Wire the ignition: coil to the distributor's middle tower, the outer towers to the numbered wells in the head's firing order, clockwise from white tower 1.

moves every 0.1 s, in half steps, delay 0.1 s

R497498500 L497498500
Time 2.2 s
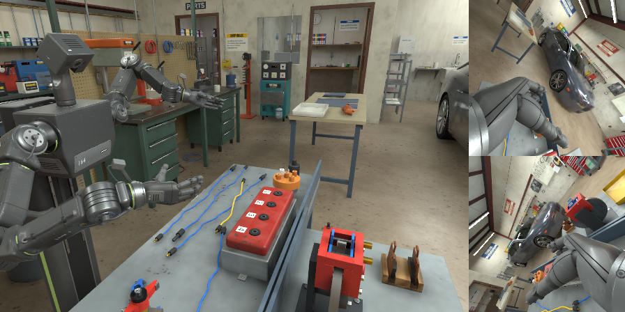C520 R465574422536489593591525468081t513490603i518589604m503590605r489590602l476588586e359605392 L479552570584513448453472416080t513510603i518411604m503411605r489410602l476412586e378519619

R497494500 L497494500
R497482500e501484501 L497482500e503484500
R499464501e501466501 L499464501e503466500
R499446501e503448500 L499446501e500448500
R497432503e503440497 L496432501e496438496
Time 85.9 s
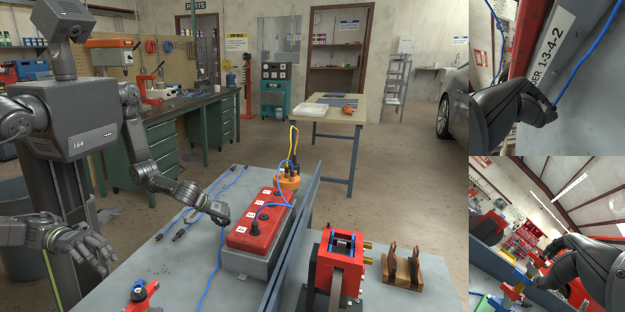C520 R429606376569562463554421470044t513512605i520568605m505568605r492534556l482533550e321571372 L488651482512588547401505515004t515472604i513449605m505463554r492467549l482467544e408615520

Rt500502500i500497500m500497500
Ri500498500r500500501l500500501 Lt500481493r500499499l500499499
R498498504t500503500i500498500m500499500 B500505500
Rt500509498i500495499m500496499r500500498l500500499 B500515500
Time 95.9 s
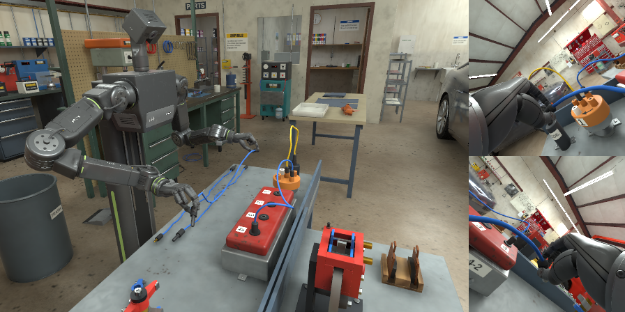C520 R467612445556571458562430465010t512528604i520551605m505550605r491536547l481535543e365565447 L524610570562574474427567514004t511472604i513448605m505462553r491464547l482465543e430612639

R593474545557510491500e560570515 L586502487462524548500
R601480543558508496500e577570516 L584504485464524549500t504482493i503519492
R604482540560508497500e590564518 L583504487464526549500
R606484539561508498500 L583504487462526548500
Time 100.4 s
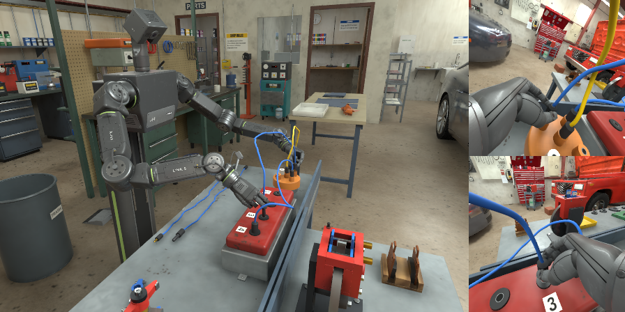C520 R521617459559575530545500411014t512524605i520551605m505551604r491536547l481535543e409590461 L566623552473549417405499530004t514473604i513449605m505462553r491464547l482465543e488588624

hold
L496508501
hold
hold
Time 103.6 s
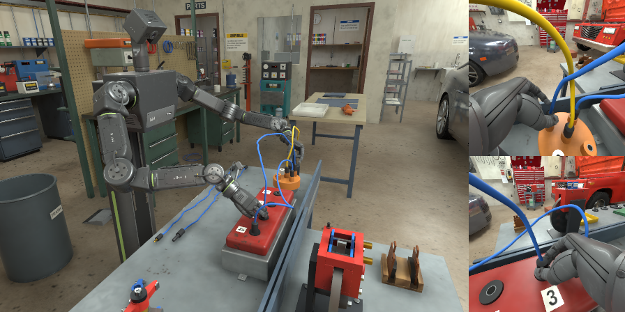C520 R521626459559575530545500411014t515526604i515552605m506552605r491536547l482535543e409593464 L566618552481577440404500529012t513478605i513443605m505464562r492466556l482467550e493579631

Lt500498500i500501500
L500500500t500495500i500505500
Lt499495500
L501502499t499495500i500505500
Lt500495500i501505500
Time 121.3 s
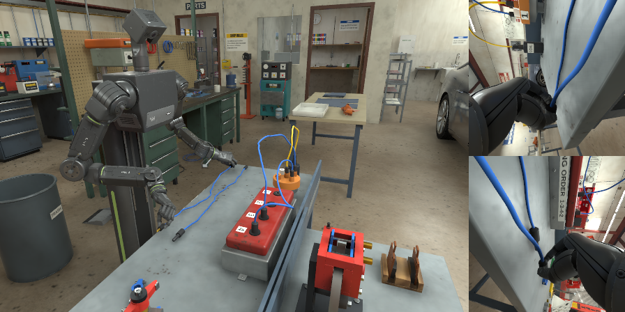C520 R433649477479568430592490463003t513529604i513553605m505537553r492535548l482535543e347604512 L495651625538569562409514539011t512474604i521451605m505450604r491465548l482466543e413596661

R567416547523476452500 L534426507468508486500
R576422550526474446500e497496476 L545432513465510483500
R580424549528474445500e504500472 L550438516463510483500
R580424549528472445500 L552440518463510483500
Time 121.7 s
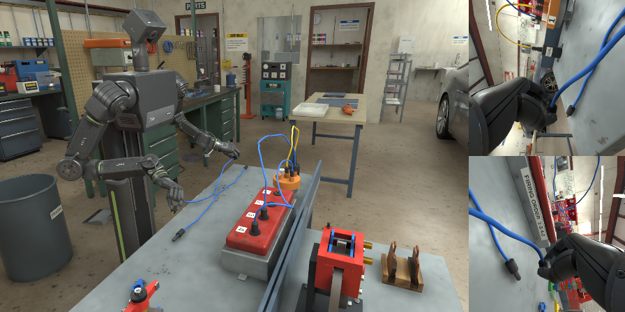C520 R445634486509579439591469473003t513529604i513553605m505537553r492535548l482535543e345603510 L501638625546576546413529540011t512475604i521451605m505450604r492465547l482465543e413590668

R580426549529472446500 L552442518463510483500e508456536
R579426547529472446500 L551442521463508483500e504462529
R581426548528472445500 L551444521461508481500e499472520
R583428549529472446500 L551444521461508481500
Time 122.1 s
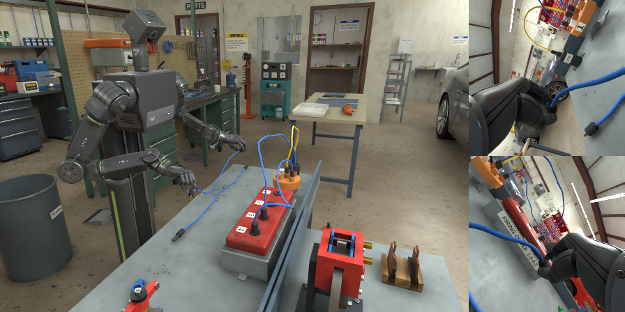C520 R459622495541580456582446479003t513529604i513553605m505537553r492535548l482535543e347604506 L510629628555579527418545536011t512475604i521452605m505450604r492465547l482465543e415582675

R590432554532474449500 L551444521461510481500
R605448561539480462500 L553444519461510481500
R623466572545488481500 L553446519463510483500t503487496r500499500
R635484580551494499500e663552503 L556446522463508483500
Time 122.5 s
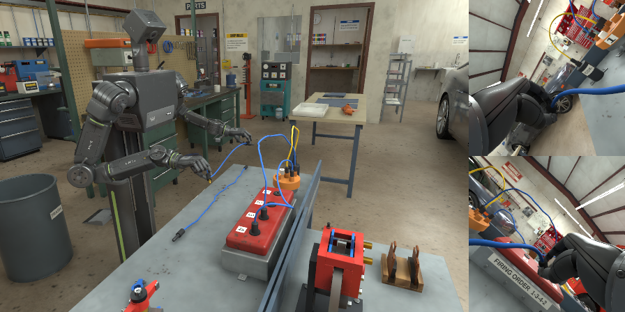C520 R473612503564573475569431479003t512529604i513553605m505537553r492535548l482535543e356609506 L517621630563577508424558530011t512475604i521452605m505450604r492465547l482465543e414580676

R642494587553496514500e688538480 L561446523464508484500
R643502589553498519500e701518460 L573450523471504489500
R642504587551498524500e706496455 L584456521479500498500t503486496m500504498
R641506586553500525500e701474460 L595466521493496507500t503487496
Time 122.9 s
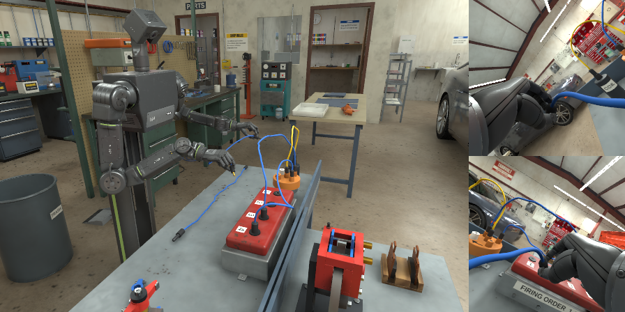C520 R498611519562579501572444460003t512529604i513553605m505537553r492535548l482535543e383616505 L529612634569571489431570519011t512475604i521452605m505450604r492464547l482465543e415583674

R642506584553500525500e686462493 L601476519504492516500t503485495i498508497
R642506584553500525500e672450511 L605482517512490522500t503483495i497509497m500505498
R639506581553500525500e656442528 L603486517514490525500t503481493i497510496m500506497
R630506568551500524500e642432516 L594486514515490522500
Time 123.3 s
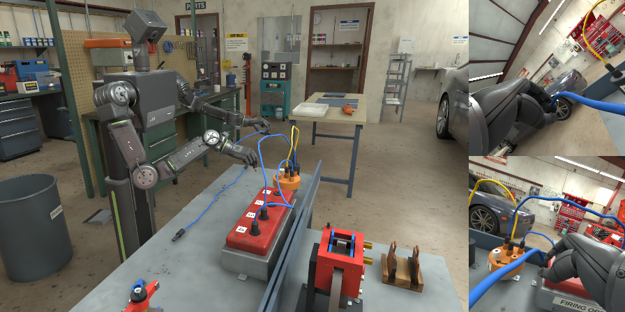C520 R521612534551583524578468447003t512529604i513553605m505537553r492535548l482535543e414611503 L546608637563577492425564517011t513474604i520451605m505450604r492464547l482465543e435574681

R618508549546500520500e626424501 L583486514513490520500t503482494
R598510524539500519500e602426488 L566488510512492516500t503483494
R578510505532502514500e580434484 L550488511509494513500
R555508495524502511500e557448486 L534490510508496509500
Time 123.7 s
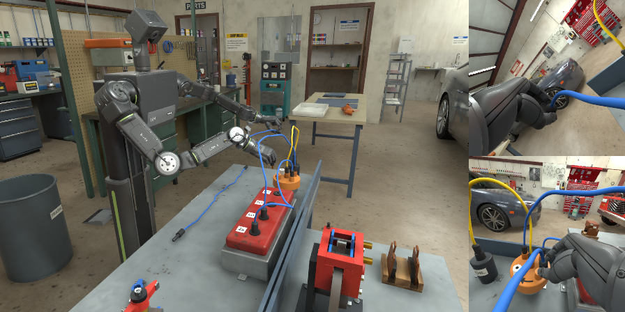C520 R540614543541580545581491442003t512529604i513553605m505537553r492535548l482535543e435600504 L560608639554584500417553517010t513474604i519451605m505451603r492464547l482465543e456558683

R537504493515502508500e540462490 L522492509505496506500
Re524476494 Lt503485495i499509497m500504499
R507500496504500502500 Lt502488496i499508497m500503499
L497496500
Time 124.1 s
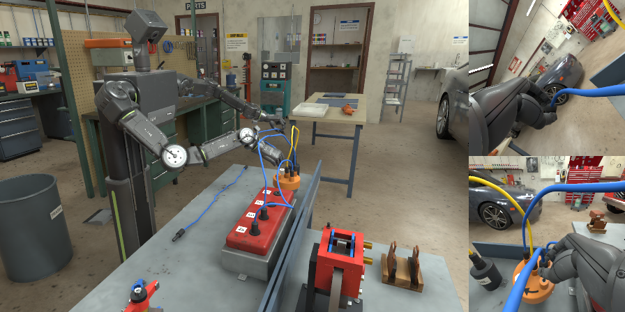C520 R546615543538577551581500441003t512529604i513553605m505537553r492535548l482535543e442594502 L564607641551586504415550517010t513474604i519451605m505450604r492464547l482465543e462552681

hold
hold
hold
hold
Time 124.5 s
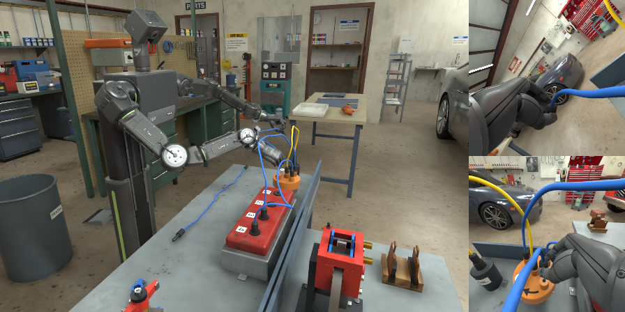C520 R547615543538577552581500441003t512529604i513553605m505537553r492535548l482535543e442593501 L564607641551586504415550517011t513474604i519451605m506450604r492464547l482465543e463552681

L494496500
R496496498 L492494500
hold
hold
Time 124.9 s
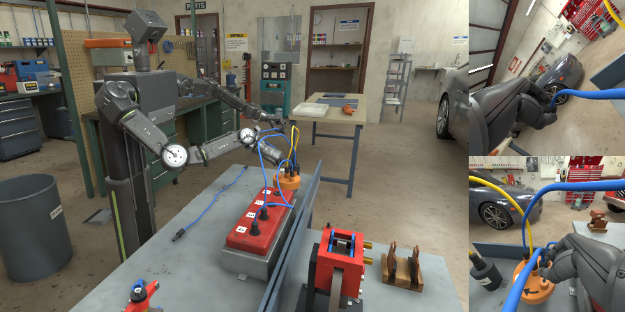C520 R547615543538577552581500441003t512529604i513553605m505537553r492535548l482535543e442593501 L564607641551586504415550517011t513474604i519451605m506450604r492464547l482465543e463552681

hold
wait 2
R496502501
R494508500500500503500e506492495
R494512500501500504500e509490492
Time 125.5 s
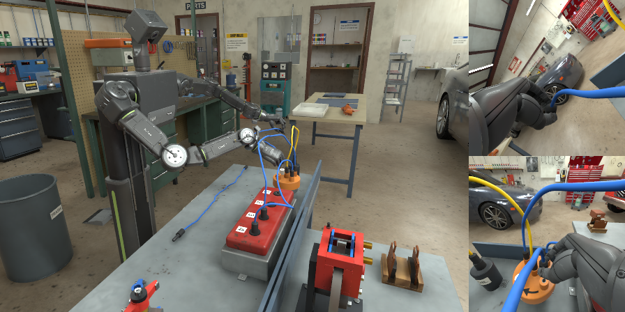C520 R546615543538577552581500441003t512529604i513553605m505537553r492535548l482535543e442593501 L564606641551586504415550517011t513474604i519451605m506450604r492464547l482465543e463551681

R496514498500500506500e509488489
R496518498501500504500e506492495
R496518498
R496512498
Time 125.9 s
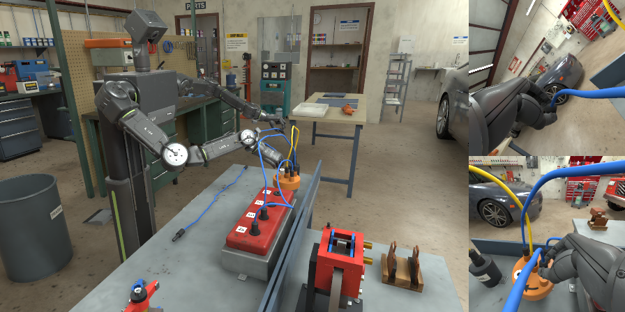C520 R546618543536578552581502441003t512529604i513553605m505537553r492535548l482535543e443592500 L564606641551586504415550517011t513474604i519451605m506450604r492464547l482465543e463551681

Li499507498
hold
hold
R497502500499500501500
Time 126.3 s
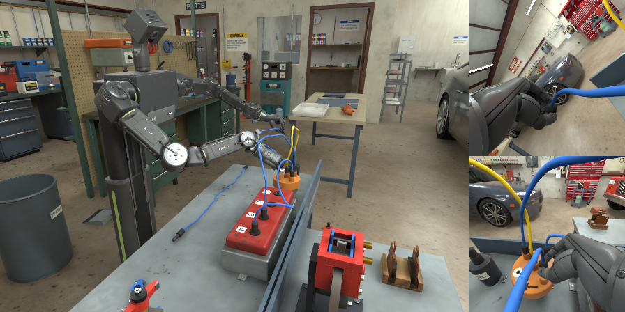C520 R546619543535578552581503441003t512529604i513553605m505537553r492535548l482535543e443592500 L564606641551586504415550517011t513474604i520451606m506450604r492464547l482465543e463551681

R497506500
R497508500
R497510497
R497510497
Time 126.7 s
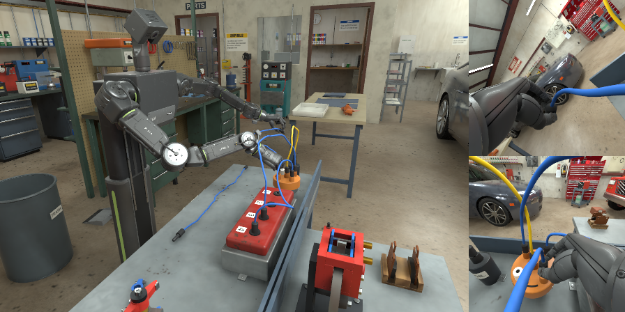C520 R546620543535578552581503441003t512529604i513553605m505537553r492535548l482535543e443592500 L564606641551586504415550517011t513474604i520451606m506450604r492464547l482465543e463551681

R497510497
R497508500
R497510500
R497510500
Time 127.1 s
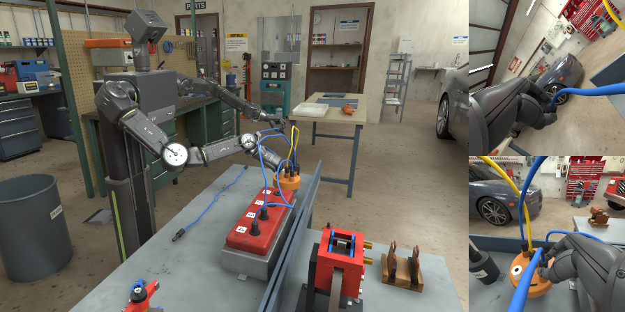C520 R546622543535578552581503441003t513529604i513553605m505537553r492535548l482535543e443592501 L564606641551586504415550517011t513474604i520451606m506450604r492464547l482465543e463551681

R496512498
hold
hold
R497504500
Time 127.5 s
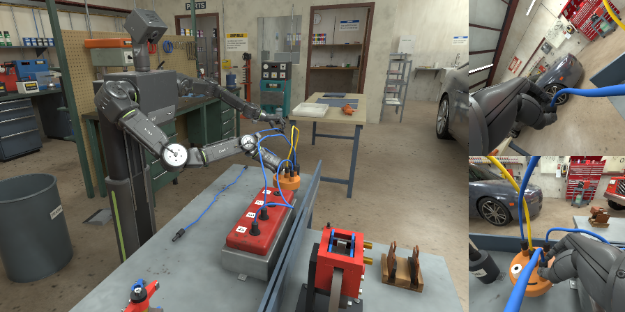C520 R546623543535578552581503441003t513529604i513552605m505537553r492535548l482535543e443593501 L564606641551586504415550517011t513474604i520451606m506450604r492464547l482465543e463551681

hold
hold
hold
R497504497t502516494i502484494m500501499r500501500
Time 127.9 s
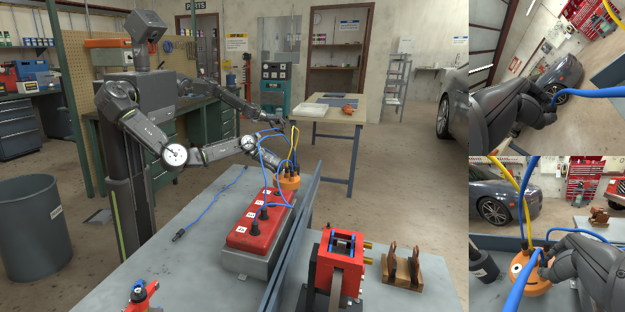C520 R546623543535578552581502441003t513529604i513552605m505537553r492535548l482535543e443593501 L563606641551586504415550517011t513474604i520451606m506450604r492464547l482465543e463551681

Rt501507498i501493498
R497500497t500499500i500501500m500499500r500499500
R497494500m500499501r500499500
R499486499499500499500t499499500i500501500
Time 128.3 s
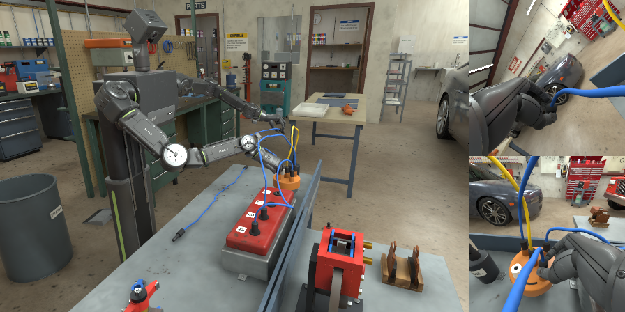C520 R546623543535578552581503441005t513527604i513554605m505537553r492535548l482535543e443593501 L564606641551586504415550517011t513474604i520451606m506450604r492464547l482465543e463551681

R499480499t500498500i500502500
R499476499499500496500t500498500i500502500
R497474500t500498500
R497478500499500496500i500499500
